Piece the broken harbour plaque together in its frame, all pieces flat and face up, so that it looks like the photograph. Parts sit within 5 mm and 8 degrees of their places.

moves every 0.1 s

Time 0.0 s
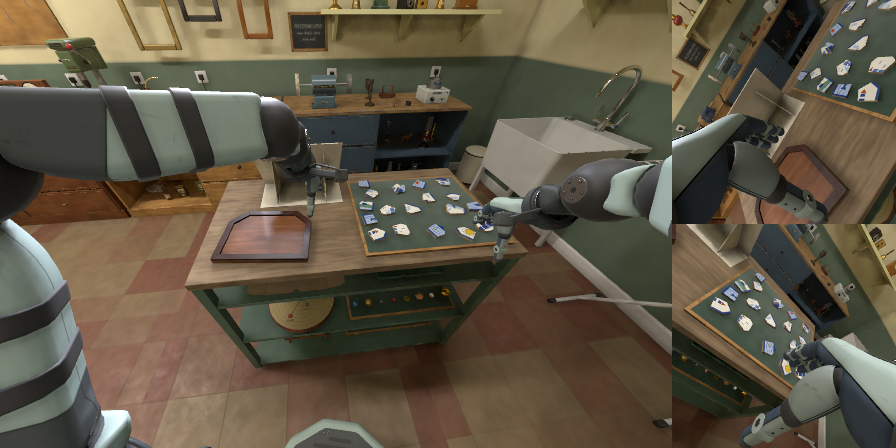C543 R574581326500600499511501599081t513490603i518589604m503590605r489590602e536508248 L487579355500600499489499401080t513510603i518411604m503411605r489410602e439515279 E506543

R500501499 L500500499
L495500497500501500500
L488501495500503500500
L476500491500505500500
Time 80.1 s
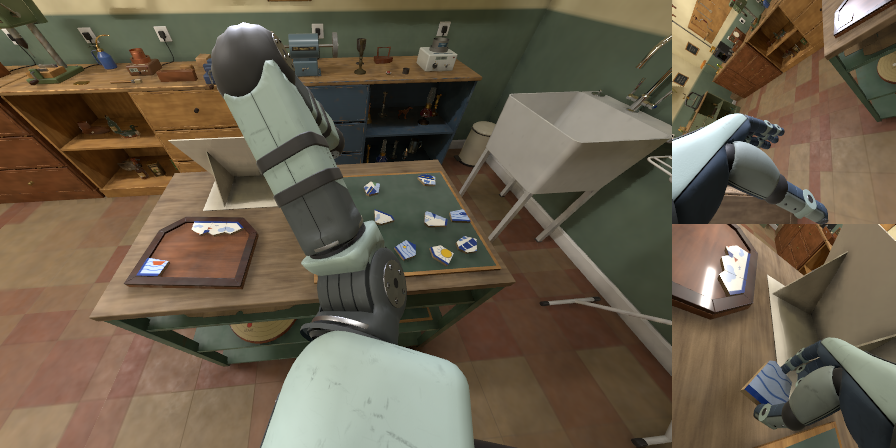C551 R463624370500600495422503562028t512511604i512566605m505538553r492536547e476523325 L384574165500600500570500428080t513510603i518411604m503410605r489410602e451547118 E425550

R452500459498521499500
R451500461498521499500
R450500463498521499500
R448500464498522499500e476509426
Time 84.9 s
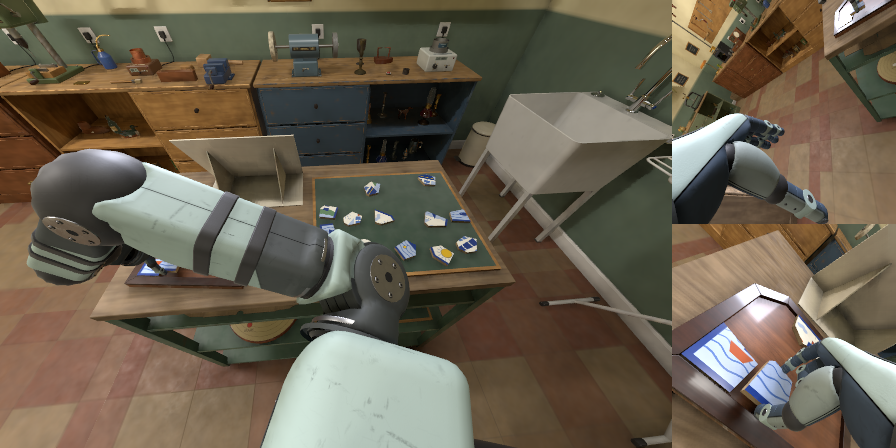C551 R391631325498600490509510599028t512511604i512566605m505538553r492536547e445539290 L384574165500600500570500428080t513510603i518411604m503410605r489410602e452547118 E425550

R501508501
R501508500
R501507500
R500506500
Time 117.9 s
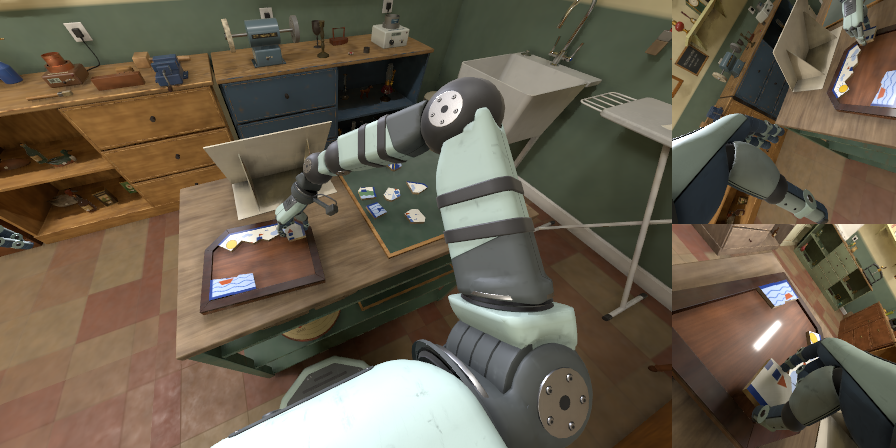C553 R471629340505600502407506464032t513509604i513568606m505538553r492536547e539537318 L378573284500600500484500401080t513510603i518411604m503410605r489410602e381546201 E479553

hold
hold
R502501499500500501500
hold
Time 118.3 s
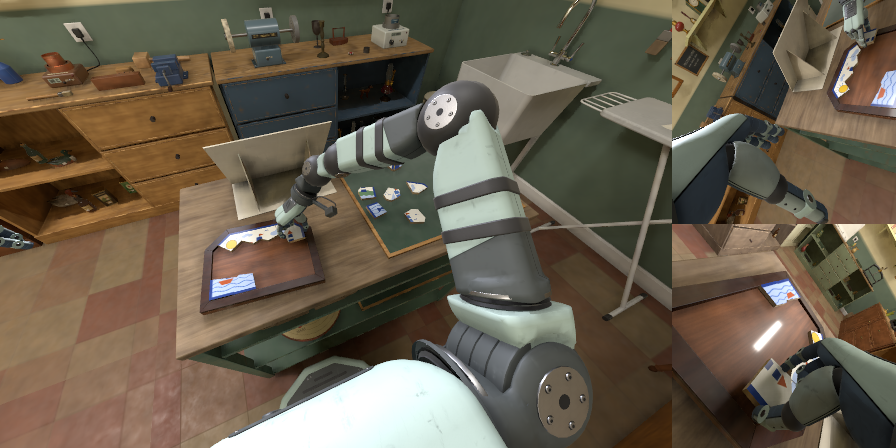C553 R470630340505600502407505464032t513509604i513568606m505538553r492536547e538538319 L378573284500600500484500401080t513510603i518411604m503410605r489410602e381547202 E479553

hold
R501501500500501499500
R501502501
R501504500e502504502
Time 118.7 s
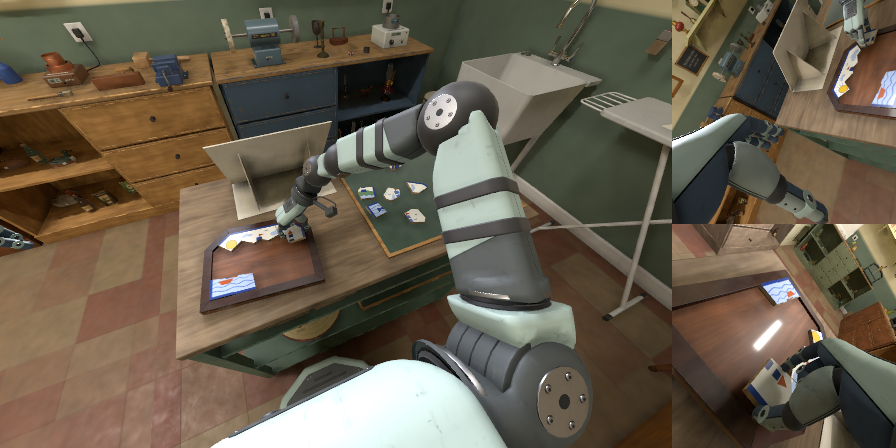C553 R471630340506600502407506465032t513509604i513568606m505538553r492536547e538538319 L378573284500600500484500401080t513510603i518411604m503410605r489410602e381547202 E479553

R501507499500501500500
R501507500
R501506500
R501506500
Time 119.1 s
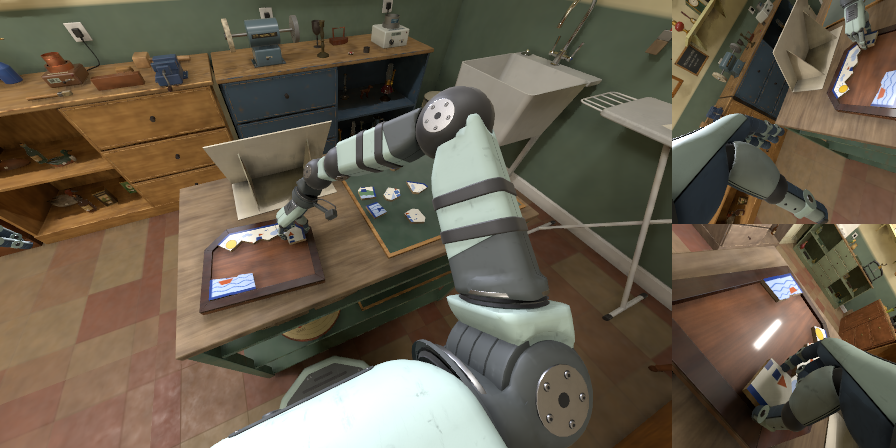C553 R471633340506600501406506466032t513509604i513568606m505538553r492536547e538540320 L378573284500600500484500401080t513510603i518411604m503410605r489410602e381546201 E479553

R501505500
R501503502
R501501503
R501500502
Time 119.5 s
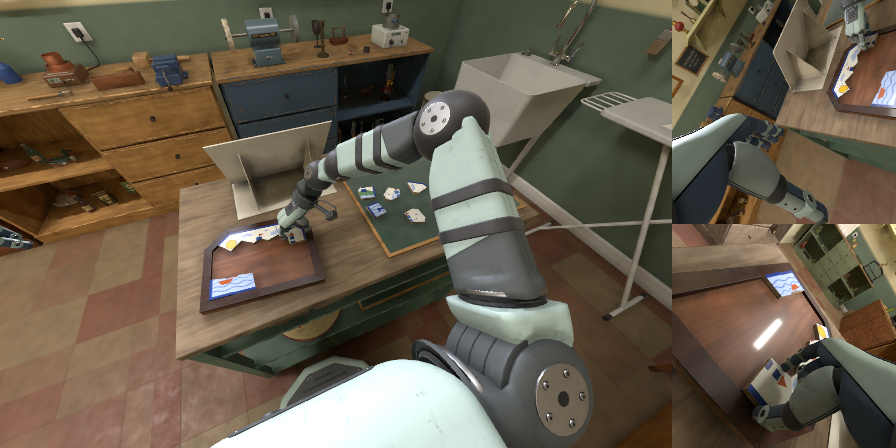C553 R471634341506600501406506466032t513509604i513569606m505538553r492536547e538541320 L378573284500600500484500401080t513510603i518411604m503410605r489410602e381546201 E479553

hold
hold
hold
hold
R501500501
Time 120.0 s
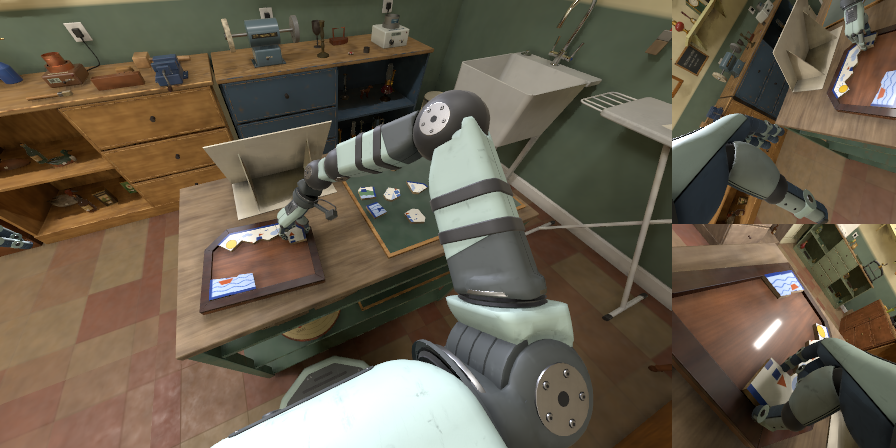C553 R471634341506600501406506465032t513509604i513569606m505538553r492536547e538541321 L378573284500600500484500401080t513510603i518411604m503410605r489410602e381546202 E479553

hold
hold
Rt501509500i500490499
Rt500503500i500497500
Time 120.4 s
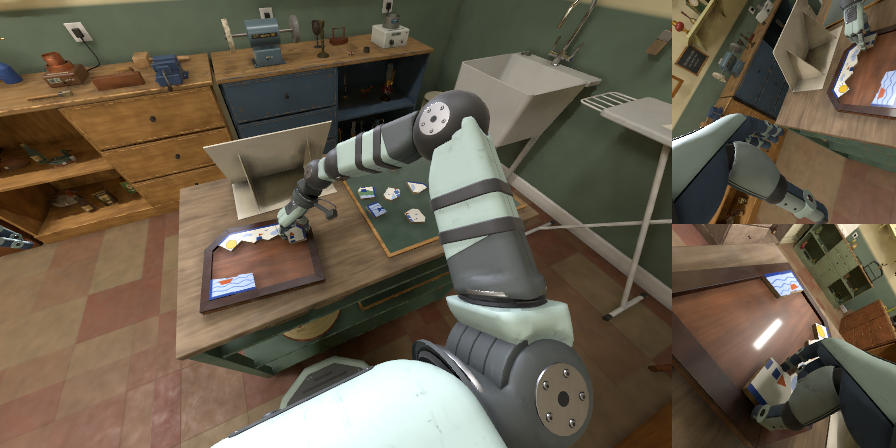C553 R471634341506600501406506465032t514509605i513569606m505538553r492536547e538541321 L378573284500600500484500401080t513510603i518411604m503410605r489410602e381546202 E479553

R502501500t500499500i500501500
hold
R501501500t500499500
Rt500499500i500501500
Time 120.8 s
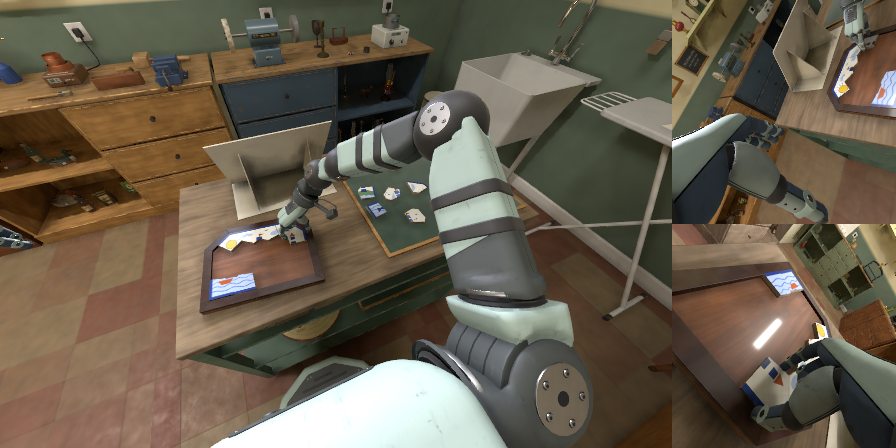C553 R471634342506600502406506466034t514508605i513571606m505538553r492536547e538541321 L378573284500600500484500401080t513510603i518411604m503410605r489410602e381546202 E479553

Rt500497500i500502500
Rt500496500i500504500
Ri500503500m500500501r500500501
Rt499498500m500499505r500499504
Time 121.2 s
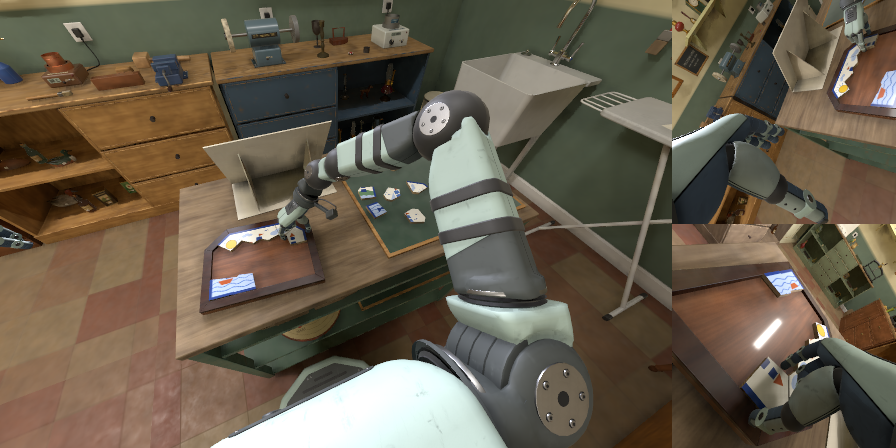C553 R471634342506600501406506466039t514504605i513574606m505538553r492536547e538541321 L378573284500600500484500401080t513510603i518411604m503410605r489410602e381546202 E479553

Ri499500500m500500505
Rm500500505r500499505
Rm500500505r500499505
hold
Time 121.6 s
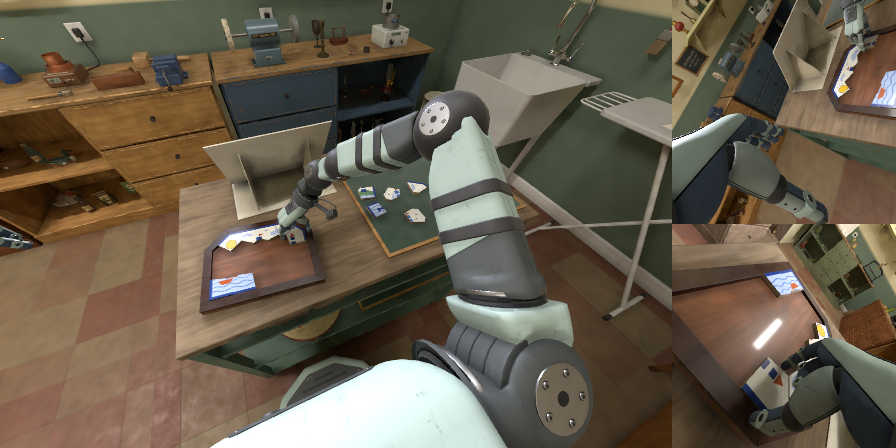C553 R471634342506600501406506466040t513503605i513574606m505537560r492534553e538541321 L378573284500600500484500401080t513510603i518411604m503410605r489410602e381546202 E479553

Rm500500503r500500503
R501499499
R501492499m500500501
R502484499500501501500t500501500
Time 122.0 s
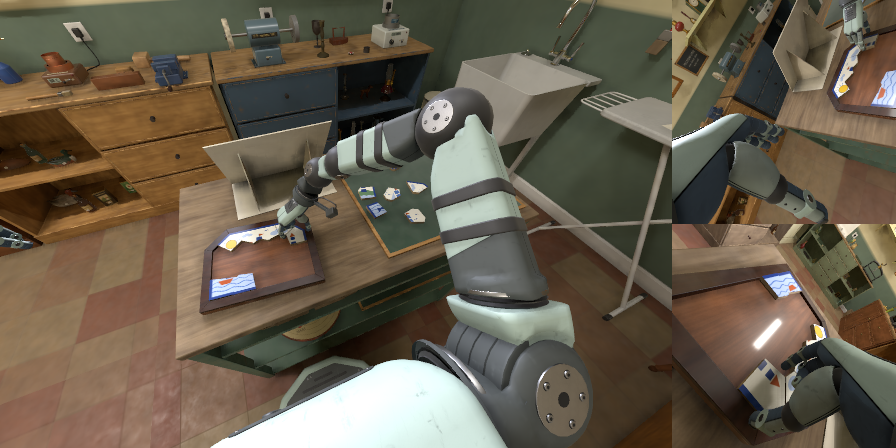C553 R471631341506600502406506466040t513503605i512574606m505537562r492534555e539540320 L378573284500600500484500401080t513510603i518411604m503410605r489410602e381546201 E479553

R511478503500507502500t500506500i500496500m500500499r500500499
R522476509500514502500t500499500i500501500m500499500r500499500
R535484516501522502500t500498500m500500501
R544494520501529501500m500500501r500500501
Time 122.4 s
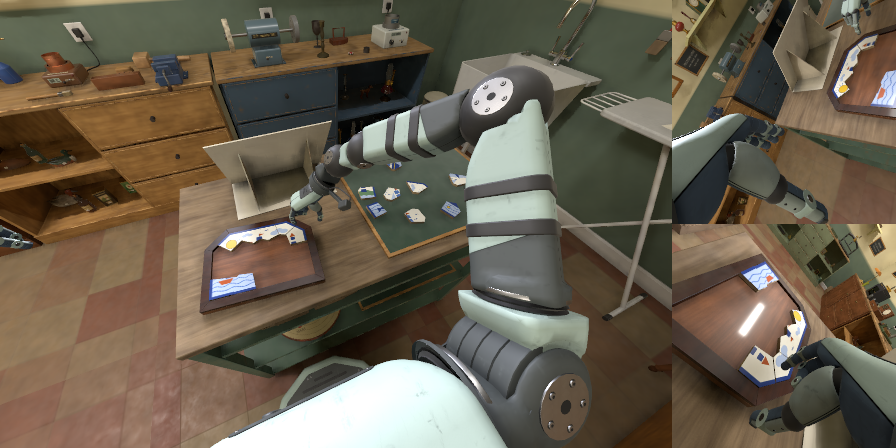C553 R482623347503600501400503491039t513504605i512575606m505536562r492533555e550534317 L378573284500600500484500401080t513510603i518411604m503410605r489410602e381546202 E479553

R548499520500531501500
R549500519501531501500t500499500i500501500
R550501517501532501500
R550501514500532501500t500499500i500501500e538500486
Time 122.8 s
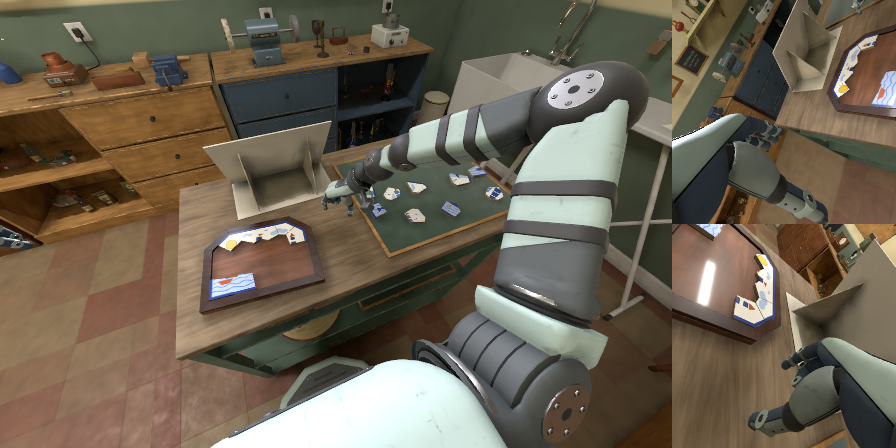C553 R504623355502600501408502539041t513503605i512576606m505537563r492534556e567531312 L378573284500600500484500401080t513510603i518411604m503410605r489410602e381546202 E479553

R550501512500532501500
R550501511501532501500t500499500i500501500
R550501510501531501500
R551501508500531501500i500501500
